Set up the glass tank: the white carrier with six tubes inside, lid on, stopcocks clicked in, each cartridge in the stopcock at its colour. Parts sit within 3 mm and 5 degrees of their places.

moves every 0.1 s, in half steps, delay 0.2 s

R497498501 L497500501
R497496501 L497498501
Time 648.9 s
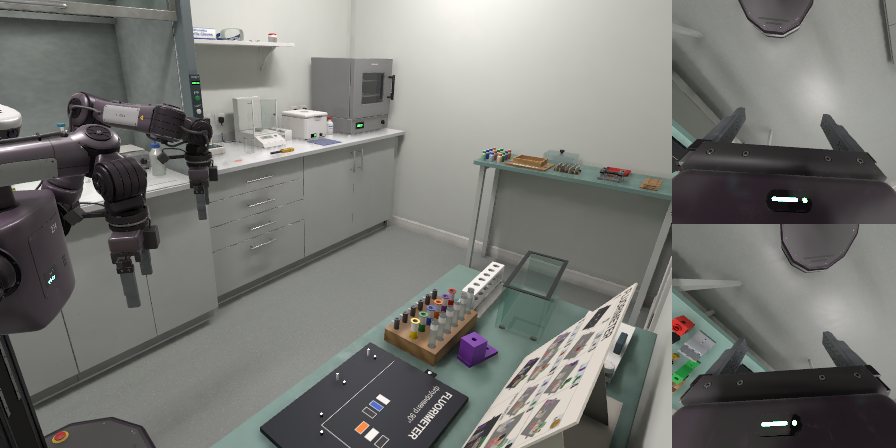C522 R406605420500600500477500597110e343541376 L409601514500600500478500597110e333538534

R497492501e505492503 L496492502e504494498
R496484502e503484502 L496484502e503486499
R496478502e503478502 L496478502e504480501
R496472502e505472503 L497472501e506474499
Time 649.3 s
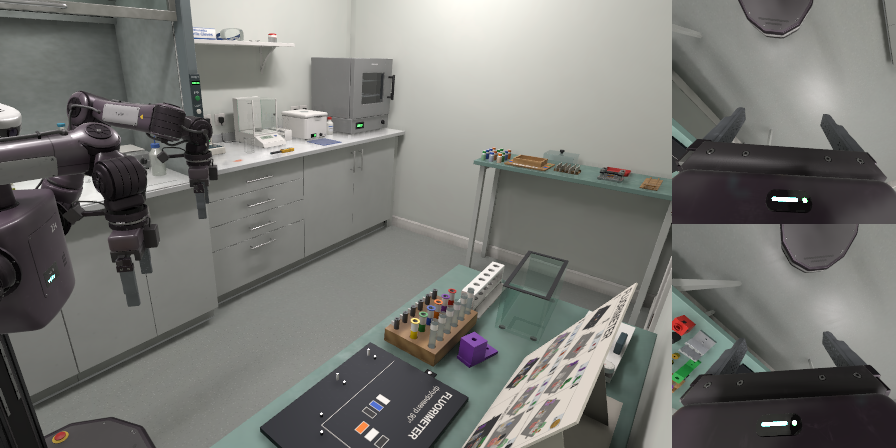C522 R406604420500600500478500597110e343539376 L409599514500600500478500597110e333536533

R497464501e506464502 L499464502e506466499
R497458501e505458503 L499458502e504460498
R499452502e504456505 L497454501e503458495
R497446501e501454510 L496448502e502458489
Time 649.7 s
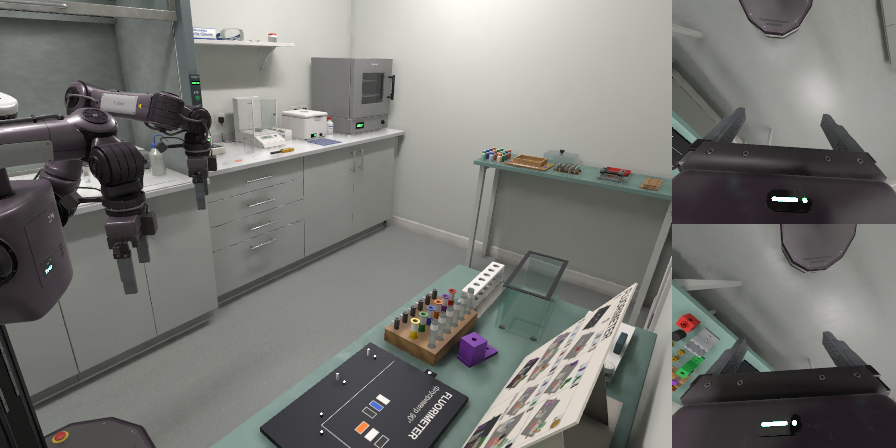C522 R406597420500600500478500597110e343534376 L409593514500600500478500597110e333531533

R496450502e502456508 L496450502e504460491
R496454502e503458507 L497454501e503460495
R499458502e505458503 L497458501e504460498
R499460502e505458503 L496460502e504460501
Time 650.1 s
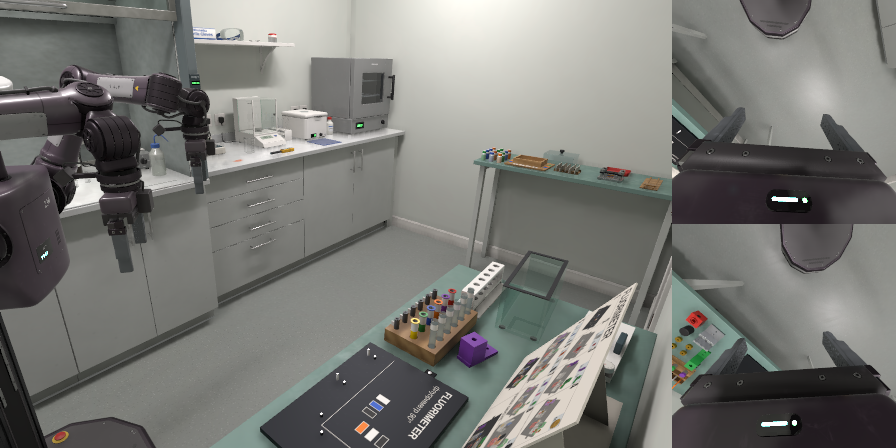C522 R406586420500600500477500597110e343524377 L409582514500600500478500597110e333521532

R497458501e503460502 L497460501e504460501
R497456501e503458502 L497458501e504460498
R497456501e505458503 L496456502e505460496
R496456502e504458505 L496454502e503460495
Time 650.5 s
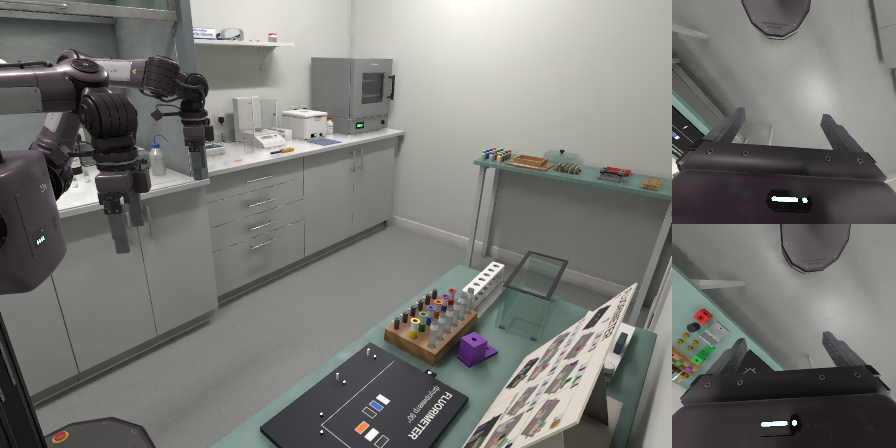C522 R406576420500600500477500597110e343512377 L409571514500600500478500597110e333509532

R496458502e505458503 L497458501e504462498
R496460502e506460502 L497462501e504462501
R497458501e505458503 L496460502e504462498
R499458502e504458505 L496458502e504462498
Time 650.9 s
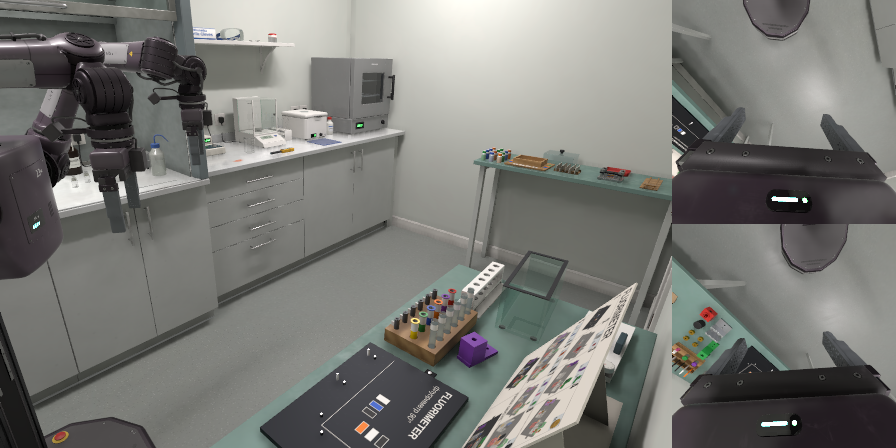C522 R406567420500600500477500597110e343503377 L409562514500600500478500597110e332500532

R496458502e505460503 L497460501e506462499
R496456502e505458503 L497458501e505462496
R497458501e505458503 L496458502e504460498
R497458501e504458505 L496456502e504460498
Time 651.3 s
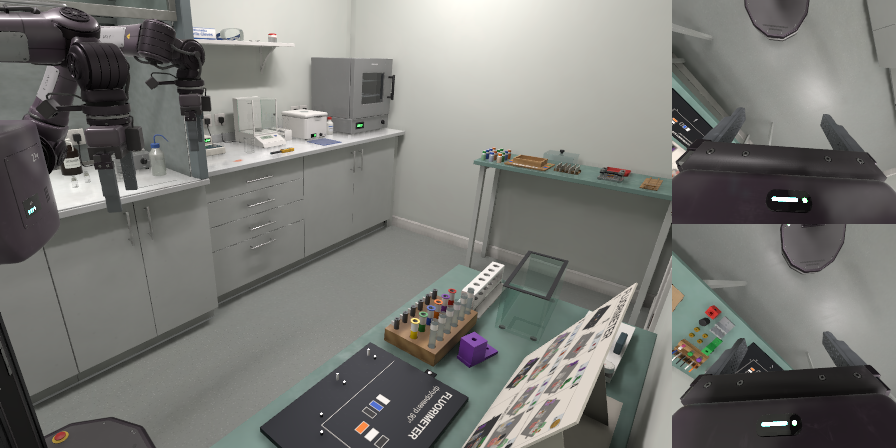C522 R406557420500600500477500597110e343494377 L409553514500600500478500597110e332491532

R496458502e505458503 L496458502e506462499
R496456502e505458503 L497458501e505462496
R497460501e505460503 L496460502e506462499
R497460501e505460503 L496460502e504462498
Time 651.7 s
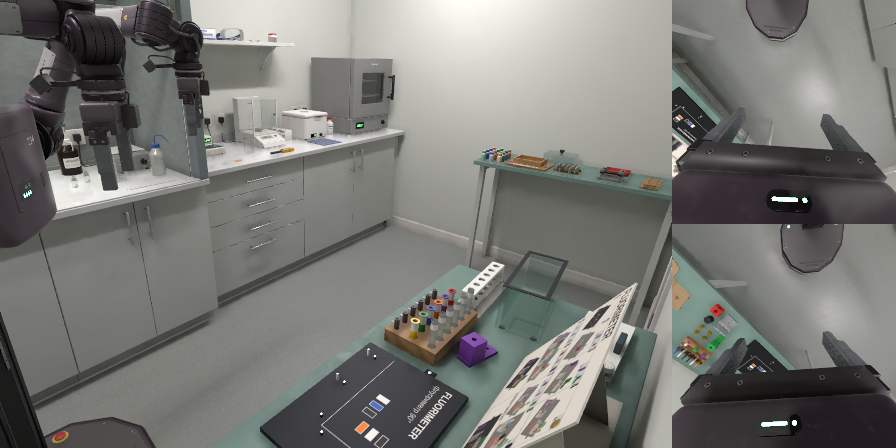C522 R406548420500600500477500597110e343485377 L409544514500600500478500597110e332482532

R496458502e504460505 L496458502e505462496
R496458502e505460503 L496460502e506462499
R496458502e505458503 L497460501e504462498
R496458502e505458503 L497460501e504460498
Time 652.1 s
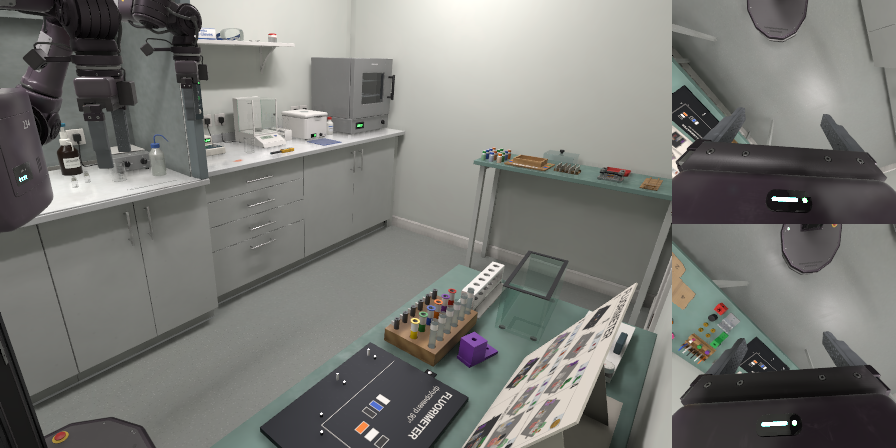C522 R406541420500600500477500597110e343478377 L409536514500600500478500597110e332475532

R497458501e505458503 L496458502e504460498
R497458501e505458503 L496458502e506462499
R496458502e505458503 L496458502e507462497
R496456502e504458505 L496458502e505462496
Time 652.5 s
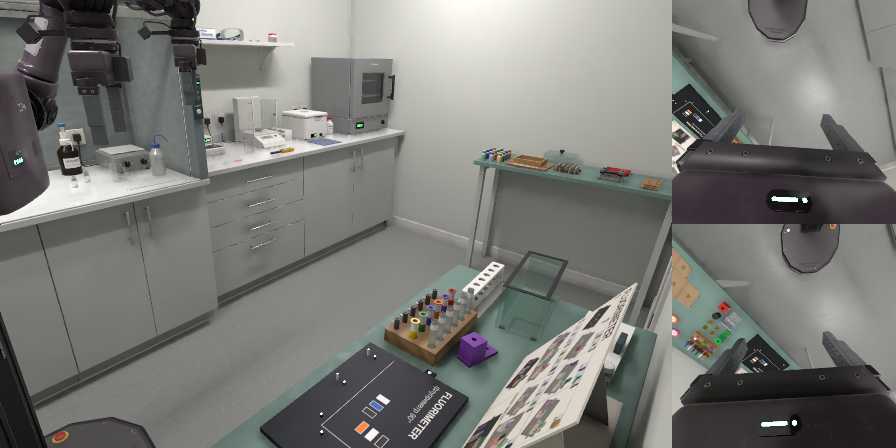C522 R406530420500600500477500597110e343467377 L409526514500600500478500597110e332464532

R496458502e504458505 L496458502e505462496
R496460502e505460503 L496460502e504462498
R496464502e507462500 L496464502e506464502
R497470501e509464497 L496472502e506466509
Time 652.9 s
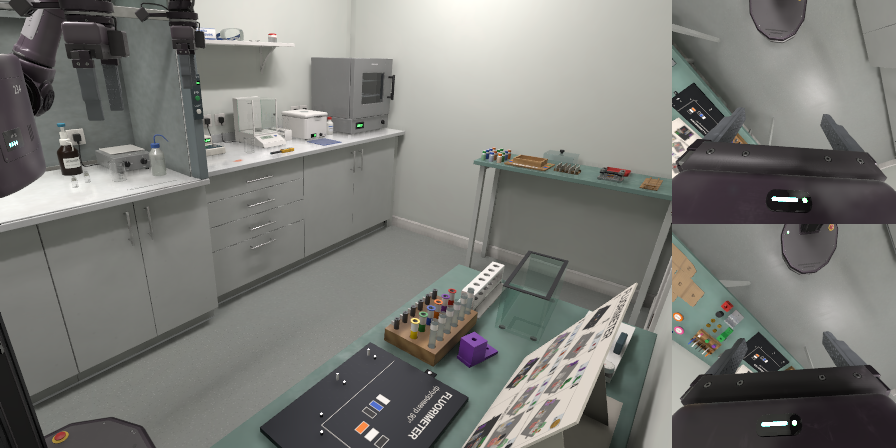C522 R406521420500600500477500597110e343458377 L409517514500600500478500597110e332455532

R497478501e508472498 L497480501e507474507
R496486502e506484502 L497486501e507486500
R496492502 L496492502
hold
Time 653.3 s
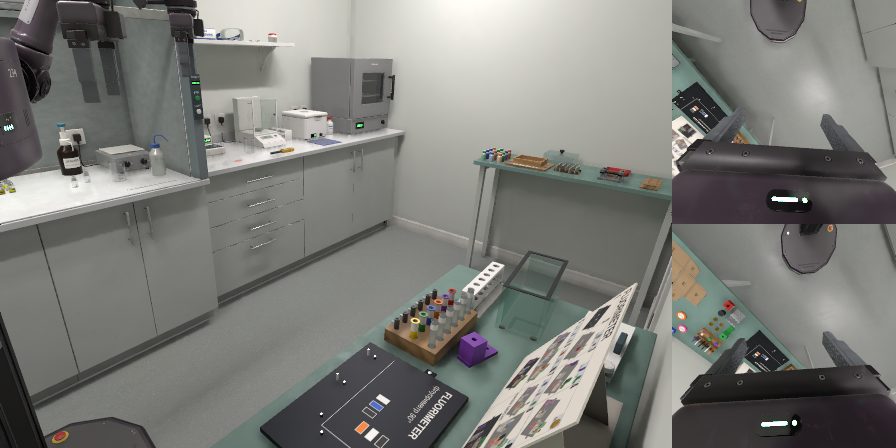C522 R406517420500600500477500597110e343452376 L409512514500600500478500597110e333448534

hold
R496496502
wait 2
B501500500
B504500499
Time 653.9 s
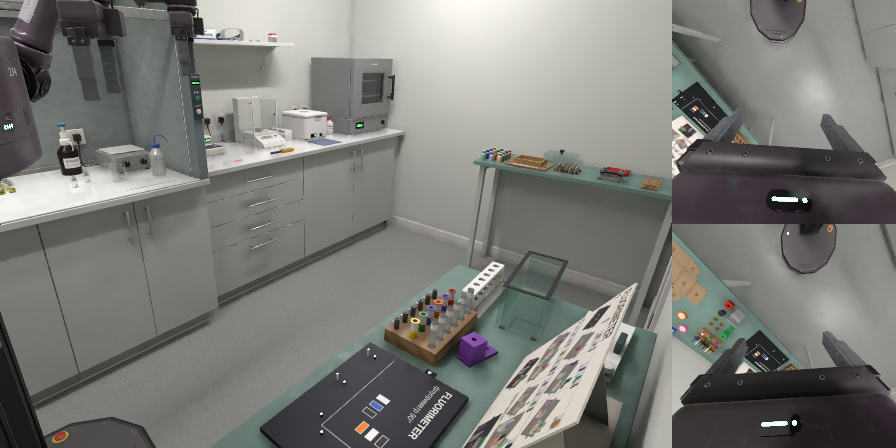C522 R406516420500600500477500597110e343452376 L409512514500600500478500597110e333448534

B507501497
B510502495
B514502494
B517502493
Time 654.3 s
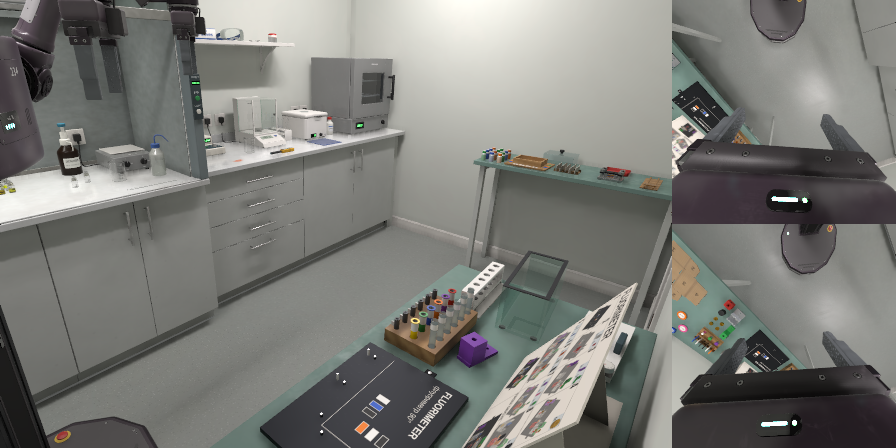C522 R407516420500600500478500598110e345452377 L411511514500600500478500598110e335448534

B520502492
B523502491
B526503490
B528504488
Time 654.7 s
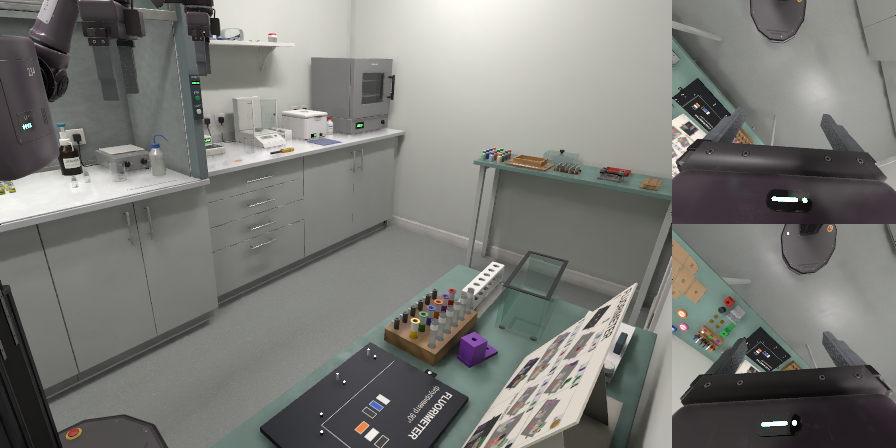C522 R415516420500600500481500598110e352452379 L422512515500600500481500598110e346449536

B531504487
B534504486
B536504486
B539504484
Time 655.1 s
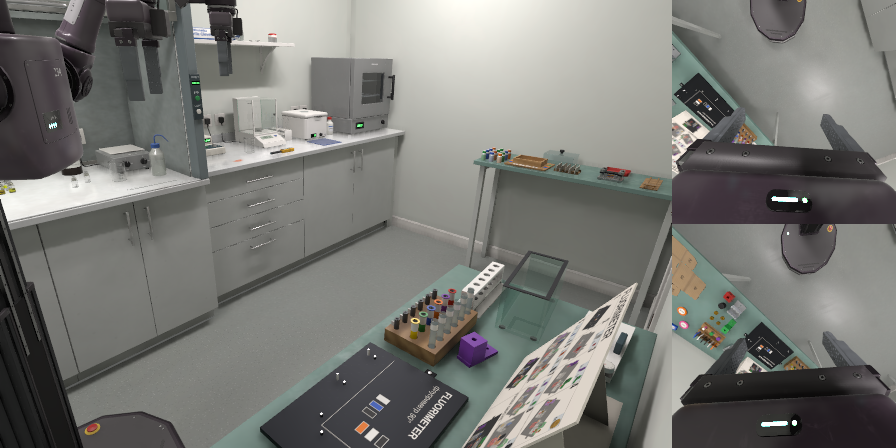C522 R425516420500600500484500599110e358452381 L434511514500600500484500599110e358448538

B541504483
B543505482
B544505482
B546505482
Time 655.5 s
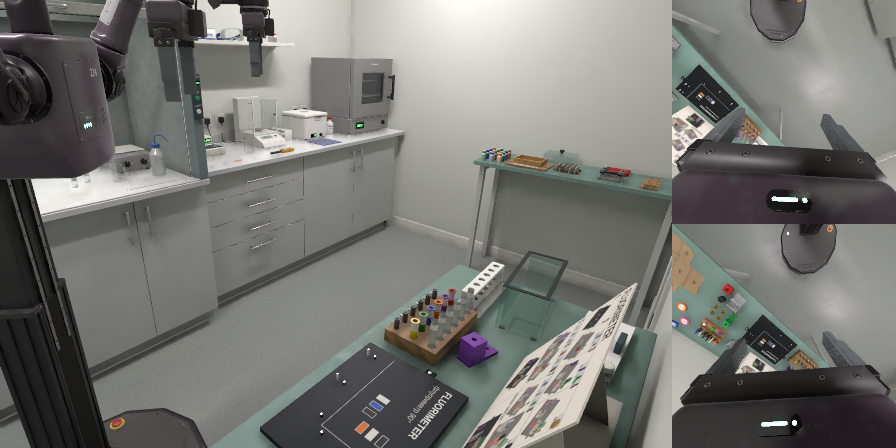C522 R441516419500600500490500599110e374452384 L456512512500600500490500599110e383448541

B547505481
B549505480
B550505479
B551506479
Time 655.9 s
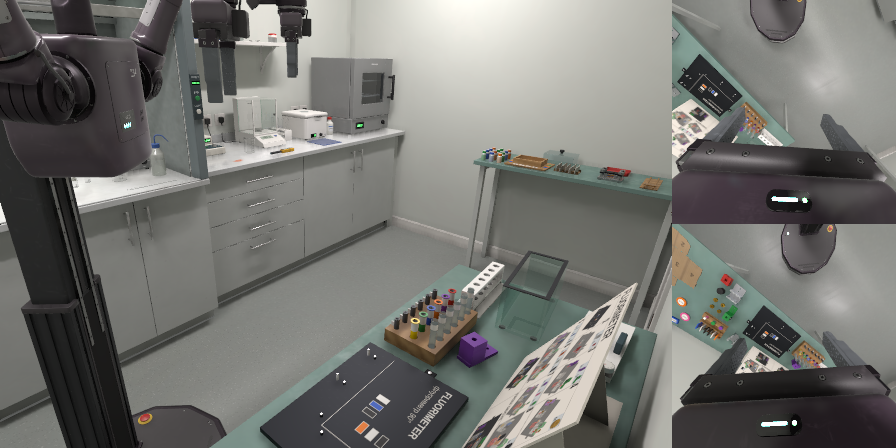C522 R458516417500600500496500600110e389452386 L479511510500600500496500600110e407448542

B551506479
B552506479
B552505479
B552505479
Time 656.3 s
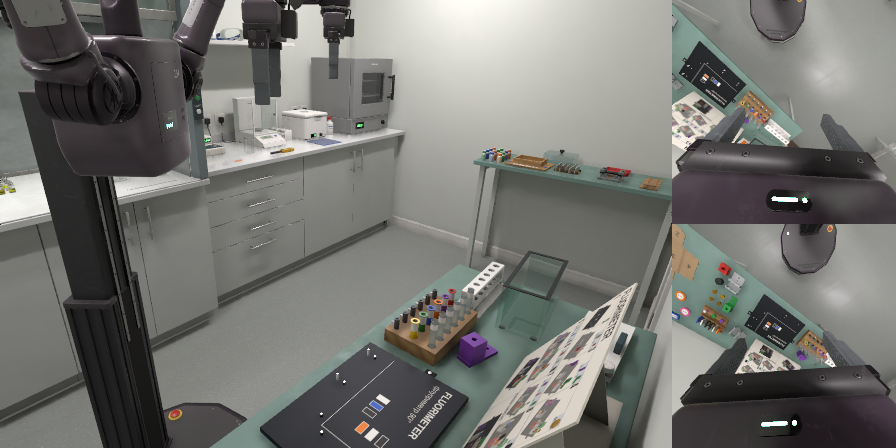C522 R477516414500600500502500600110e406452387 L503512505500600500502500600110e434448542

B552505479
B552506479
B551506479
B550505479
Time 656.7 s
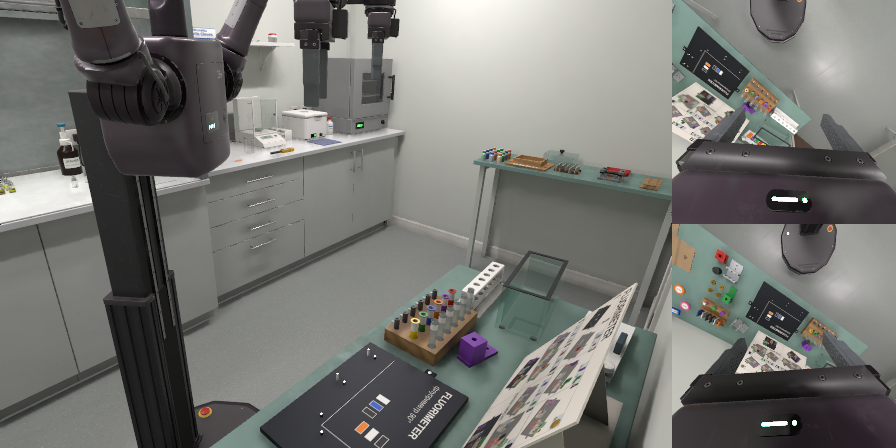C522 R496516409500600500509500600110e423452387 L528512498500600500509500600110e461448540

B549505480
B547505481
B546505481
B545505481
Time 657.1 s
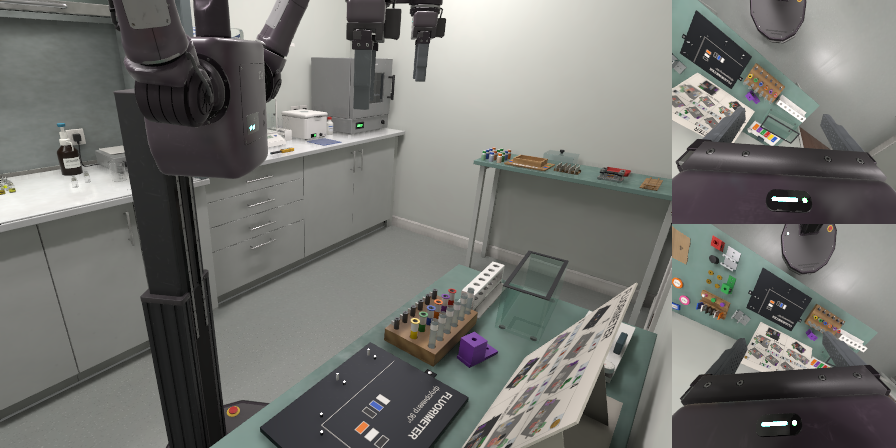C522 R513516404500600500515500599110e438452386 L551512491500600500515500599110e486448536

B543505482
B541505484
B539504485
B537504485
